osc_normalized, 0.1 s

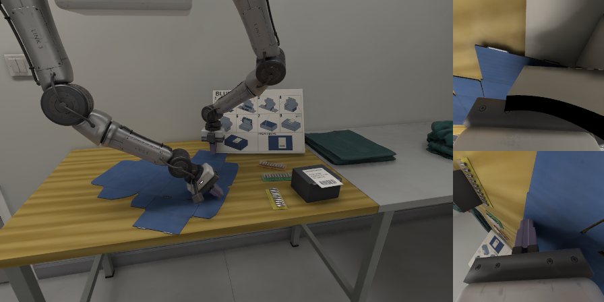R 55 206 15, -5 69 -72, 2 -72 -69, 0. L -269 227 28, 2 -1 -100, 34 94 0, 0. Base. Camera 771 117 480, -91 15 -40, 16 99 -1

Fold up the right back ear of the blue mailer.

[0.000, 0.000, 0.000, 0.000, 0.000, 0.000, 0.97, -0.007, 0.004, 0.000, 0.000, 0.000, 0.000, 1.00, 0.000, 0.000, 0.000]
